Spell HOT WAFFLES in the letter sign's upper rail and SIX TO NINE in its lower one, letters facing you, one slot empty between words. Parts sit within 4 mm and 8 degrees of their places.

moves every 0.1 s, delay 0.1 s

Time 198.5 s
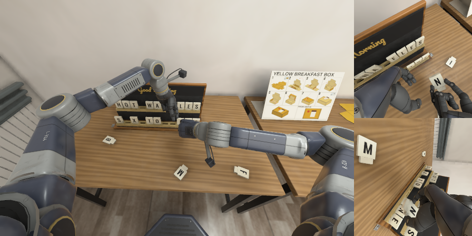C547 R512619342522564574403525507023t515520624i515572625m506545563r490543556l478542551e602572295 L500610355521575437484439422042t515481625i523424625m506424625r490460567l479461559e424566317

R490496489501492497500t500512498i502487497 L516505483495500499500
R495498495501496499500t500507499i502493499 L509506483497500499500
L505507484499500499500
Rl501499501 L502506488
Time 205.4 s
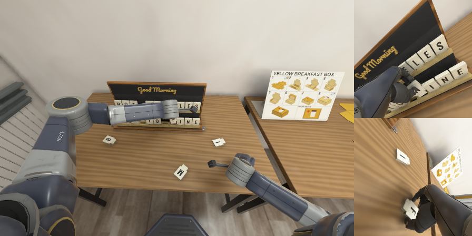C547 R574653310535593485540500592023t515521623i515574625m506544571r490540563l479539557e609610246 L494630376498599516503516401004t516449621i521430625m504431626r490460567l479461559e421568317

Rt500500501i500500501m500500497r500500497l501501498 L498510496509508503500
Rt501497501i500502501m500500497r500501498l500500498 L499515497503503500500
R500501499m500500501r500501500l500500501 L500514499
Rm500500503r500500502 L500511500e504503501
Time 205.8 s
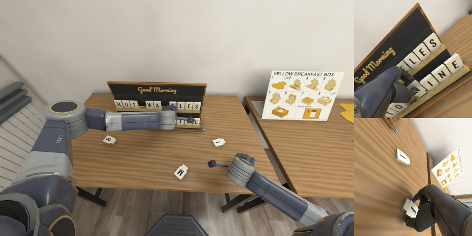C547 R574653310535593485540500592025t514519624i515575625m506544568r490541560l479540555e610610247 L493636375498597526492526404004t516450621i521430625m504431626r490460567l479461559e419572316

L500506499e503500501
Rm500500502r500500503l500499502
hold
Rt501501500i500499500m500500502
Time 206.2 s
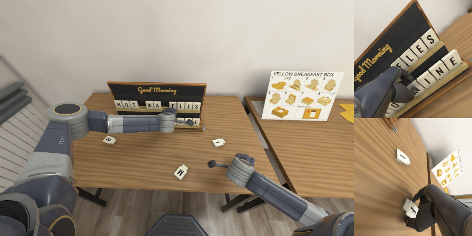C547 R574653310535593485540500592025t514519624i515575625m506544571r490541564l479539557e609610247 L493638375498597526492526404004t516450621i521430625m504431626r490460567l479461559e419572316

Rt501503500i501498500 Lt500490495i500508498m500508497
Rt501509499i501492499m500500499 L500499500t500497498i500503499m500503499
Rt502515497i502486497m500500497r500500497l501501498 Lt500501500i500499500m500499500
Rt502517496i502482496m500500497 L500498500t500502500i500498500m500498500
Rm500500497r500500497l501501498 L499496499t500503500i500497500m500497500
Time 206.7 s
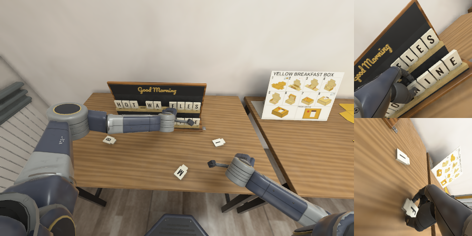C547 R574653310535593485540500592022t514522624i515574625m506544570r490541562l479540556e609610247 L493638375498597526492525404008t516452621i521428625m504429626r490460567l479461559e419572316

Rt502517496m500500497r500500497l500500498 L499491499t500504500i500496500m500496500
Rm500500497l500500498 L500485499t499524502i501488500m501489500
Rt502516497m500500497r500501497l500500498 L500482499t499525503i502491501m502493500
L500483499t500520502i502497500m502498499
